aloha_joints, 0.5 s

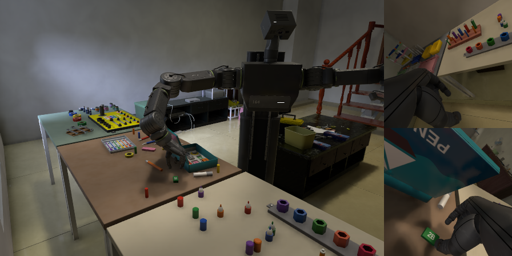R joints 89 61 -111 66 132 -78 -110, 489 -406 63, 2 -8 -100, -22 97 -8, 18, tips 13 18 105, 13 61 105, 6 36 62, -8 34 55, -18 33 50. L joints 113 71 -111 105 80 -55 28, 550 329 217, 1 0 -100, -98 18 -1, 19, tips 12 -17 104, 13 -61 105, 5 -37 62, -8 -34 55, -18 -32 50. Torso joints 655. Base. Camera 1383 -252 517, -95 -10 -31, -10 99 0
[1.970, 1.233, -1.934, 1.827, 1.404, -0.957, 0.487, 0.24, 0.012, -0.017, 0.104, 0.013, -0.061, 0.105, 0.005, -0.037, 0.062, -0.008, -0.034, 0.055, -0.018, -0.032, 0.050, 1.561, 1.073, -1.944, 1.143, 2.299, -1.369, -1.916, 0.22, 0.013, 0.018, 0.105, 0.013, 0.061, 0.105, 0.006, 0.036, 0.062, -0.008, 0.034, 0.055, -0.018, 0.033, 0.050, 0.655, 0.000, 0.000, 0.000]

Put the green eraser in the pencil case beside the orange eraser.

[1.970, 1.233, -1.934, 1.827, 1.405, -0.957, 0.486, 0.24, 0.012, -0.018, 0.104, 0.013, -0.061, 0.105, 0.005, -0.037, 0.062, -0.008, -0.034, 0.055, -0.017, -0.032, 0.049, 1.465, 1.034, -1.932, 1.078, 2.318, -1.320, -1.977, 0.22, 0.013, 0.018, 0.104, 0.013, 0.061, 0.105, 0.006, 0.036, 0.063, -0.008, 0.034, 0.055, -0.018, 0.033, 0.050, 0.655, 0.000, 0.000, 0.000]
